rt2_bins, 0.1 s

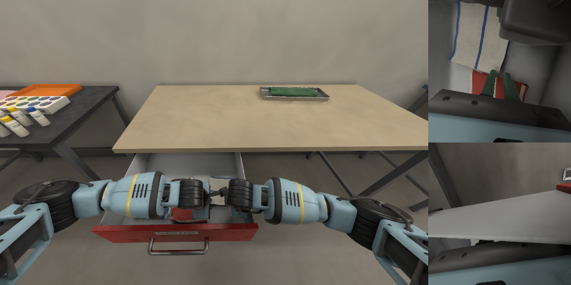R 458 -89 719, 30 -9 -95, -95 -1 -30, 19. L 454 20 722, 28 -21 -93, -96 1 -29, 19. Base. Head 0 43. Camera 206 0 1291, 73 0 -68, 0 -100 0

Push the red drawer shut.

0 125 128 128 128 137 128 210 125 129 129 128 136 128 212 128 128 128 128 128
